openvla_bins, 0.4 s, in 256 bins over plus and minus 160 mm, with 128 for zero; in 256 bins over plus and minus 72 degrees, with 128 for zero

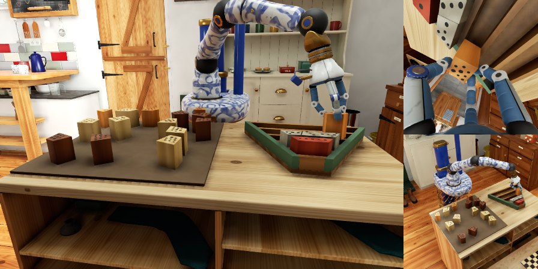R 363 -56 705, 26 96 6, 28 -14 95, 31, tips 0 -46 147, 10 8 148, -10 8 147. Base. Camera 285, -2 -95 -30

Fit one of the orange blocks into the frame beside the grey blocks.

127 133 128 128 128 129 30 128 128 128 128 128 128 128 128 128 128 128 128
